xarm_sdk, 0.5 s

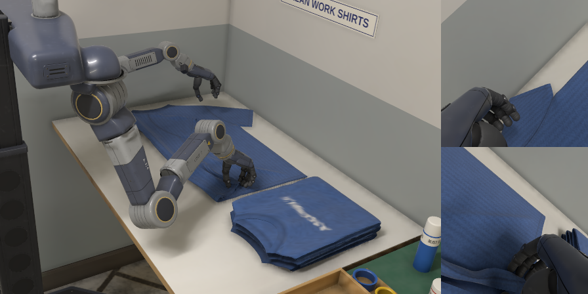R 522 -163 822, 0 0 -100, 100 1 0, 29, tips 15 24 124, 21 68 125, 4 68 125, -12 68 122, -28 72 110. L 689 293 902, 20 -5 -98, -95 25 -21, 41, tips 15 -19 124, 21 -75 125, 4 -75 125, -12 -76 122, -27 -78 109. Base. Camera -302 -1289 1692, 49 73 -47, 85 -53 7
right.set_servo_cartesian([521.9, -162.7, 822.0, -179.9, 0.1, 90.3])
right.set_gripper_position(259)
right.move_thumb(15.4, 24.0, 124.2)
right.move_index(21.0, 68.3, 125.3)
right.move_middle(4.0, 68.2, 125.1)
right.move_ring(-12.5, 68.0, 121.6)
right.move_little(-27.6, 72.1, 109.5)
left.set_servo_cartesian([689.0, 293.3, 902.3, -168.0, 0.2, -104.6])
left.set_gripper_position(367)
left.move_thumb(14.7, -18.8, 124.4)
left.move_index(21.2, -75.2, 125.3)
left.move_middle(4.0, -75.2, 125.5)
left.move_ring(-12.4, -75.6, 121.8)
left.move_little(-27.4, -77.7, 109.2)
base.move(0.0, 0.0, 0.0)

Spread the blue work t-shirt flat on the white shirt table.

right.set_servo_cartesian([521.9, -162.6, 822.0, -179.9, 0.1, 90.3])
right.set_gripper_position(129)
right.move_thumb(14.5, 30.9, 124.3)
right.move_index(21.0, 58.9, 125.3)
right.move_middle(4.0, 58.9, 125.2)
right.move_ring(-12.5, 58.5, 121.6)
right.move_little(-27.7, 61.8, 109.5)
left.set_servo_cartesian([689.0, 293.5, 902.3, -168.0, 0.2, -104.6])
left.move_thumb(15.0, -18.0, 124.4)
left.move_index(20.7, -75.5, 125.5)
left.move_middle(3.8, -75.8, 125.7)
left.move_ring(-12.0, -75.4, 121.4)
left.move_little(-27.1, -77.4, 109.1)
base.move(0.2, 0.0, 0.0)
